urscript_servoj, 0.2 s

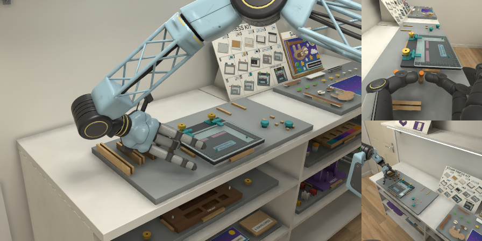R joints -41 67 22 71 -60 100 -117, 620 431 917, 25 -83 -50, -96 -29 0, 13, tips 0 -20 158, 30 125 156, 0 17 160, -30 124 157. Torso joints 539. Base. Camera -283 802 1439, 83 -37 -43, -39 -92 3
servoj([-0.7224, 1.1658, 0.3796, 1.2392, -1.0432, 1.7433, -2.0387])
rq_move(233)
set_thumb([0.000, -0.020, 0.158])
set_index([0.030, 0.125, 0.156])
set_middle([0.000, 0.017, 0.160])
set_ring([-0.030, 0.124, 0.157])
set_torso([0.539])
set_base([0.000, 0.000, 0.0000])

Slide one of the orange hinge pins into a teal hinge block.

servoj([-0.7219, 1.1651, 0.3799, 1.2404, -1.0436, 1.7417, -2.0387])
rq_move(236)
set_thumb([0.000, -0.018, 0.158])
set_middle([0.000, 0.015, 0.160])
set_ring([-0.030, 0.124, 0.158])
set_base([0.000, 0.000, -0.0002])
